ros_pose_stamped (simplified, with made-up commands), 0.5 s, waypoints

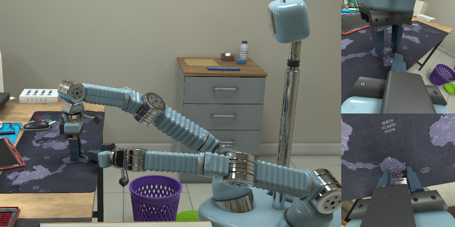R 544 -485 18, -3 2 -100, -75 -67 0, 44. L 514 -437 20, -4 -97 -22, -100 5 -1, 0. Camera 1609 810 701, -73 -61 -30, -64 76 3
right_pose: {position: {x: 0.5436, y: -0.4845, z: 0.0181}, orientation: {x: -0.913, y: 0.408, z: 0.017, w: 0.005}}
right_gripper: {position: 0.0439}
left_pose: {position: {x: 0.5137, y: -0.4370, z: 0.0203}, orientation: {x: 0.536, y: -0.567, z: 0.434, w: 0.449}}
left_gripper: {position: 0.0000}

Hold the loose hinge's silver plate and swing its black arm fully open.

right_pose: {position: {x: 0.5440, y: -0.4848, z: 0.0193}, orientation: {x: -0.913, y: 0.408, z: -0.005, w: -0.002}}
right_gripper: {position: 0.0000}
left_pose: {position: {x: 0.5115, y: -0.4390, z: -0.0043}, orientation: {x: 0.551, y: -0.578, z: 0.414, w: 0.438}}
